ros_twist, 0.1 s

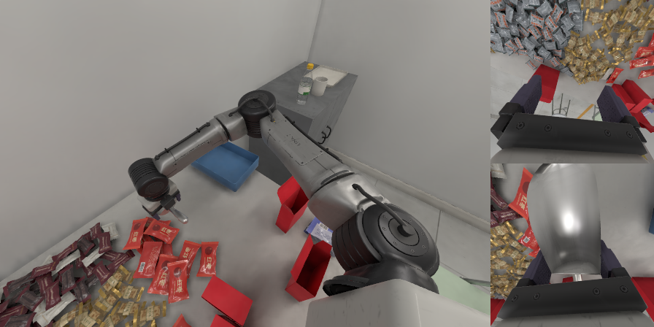R 542 -223 196, 15 -3 -99, -21 -98 0, 72. L 460 328 361, 0 0 -100, 0 -100 0, 94. Base. Head -66 49. Camera 192 -72 719, 27 -60 -75, -91 -40 0

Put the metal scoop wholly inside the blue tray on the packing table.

right_twist: {linear: {x: 0.000, y: 0.000, z: 0.000}, angular: {x: 0.00, y: 0.00, z: 0.00}}
right_gripper: {position: 0.062}
left_twist: {linear: {x: 0.000, y: 0.000, z: 0.000}, angular: {x: 0.00, y: 0.00, z: 0.00}}
left_gripper: {position: 0.094}
cmd_vel: {linear: {x: -0.055, y: -0.204}, angular: {z: 0.01}}
head: {pan: 0.00, tilt: 0.00}
